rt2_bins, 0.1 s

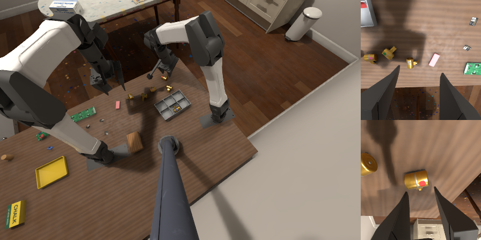R 426 -127 25, 19 -24 -95, 79 61 1, 48. L 301 145 153, -4 1 -100, 2 100 1, 75. Camera -108 -20 619, 34 -13 -93, -35 -94 0

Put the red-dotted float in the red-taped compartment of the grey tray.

0 127 128 126 128 128 128 93 128 128 128 128 128 128 0
